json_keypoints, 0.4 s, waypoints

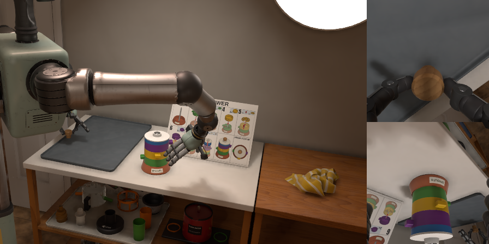R 604 -83 168, -4 54 -84, -100 -7 0, 126, tips 0 -75 145, 23 74 147, 0 74 147, -23 74 147. L 313 510 79, 0 0 -100, -99 11 0, 29, tips 0 24 144, 23 -90 139, 0 -23 146, -23 -88 141. Base. Camera -217 -1292 937, 51 76 -39, 84 -53 6
{"right": {"points": [608.3, -148.5, 268.9, 676.9, -78.4, 168.3, 531.1, -88.6, 167.9], "thumb": [0.0, -75.3, 145.1], "index": [23.0, 73.7, 146.7], "middle": [0.0, 73.7, 146.7], "ring": [-23.0, 73.7, 146.7]}, "left": {"points": [312.5, 509.7, 198.6, 288.6, 512.9, 78.5, 337.6, 507.7, 78.7], "thumb": [0.0, 24.5, 144.3], "index": [23.0, -89.8, 139.4], "middle": [0.0, -22.6, 145.8], "ring": [-23.0, -88.1, 140.7]}, "base": [0.0, 0.0, 0.000]}

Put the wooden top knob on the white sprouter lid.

{"right": {"points": [608.9, -148.8, 268.5, 677.5, -78.6, 167.9, 531.7, -88.8, 167.5], "index": [23.0, 73.6, 146.8], "middle": [0.0, 73.6, 146.8], "ring": [-23.0, 73.6, 146.8]}, "left": {"points": [359.2, 446.3, 244.4, 341.8, 448.3, 124.5, 376.0, 445.2, 124.4], "thumb": [0.0, 11.9, 140.3], "index": [23.0, -84.5, 142.1], "middle": [0.0, -5.6, 140.4], "ring": [-23.0, -89.1, 139.7]}, "base": [0.2, -0.1, 0.000]}
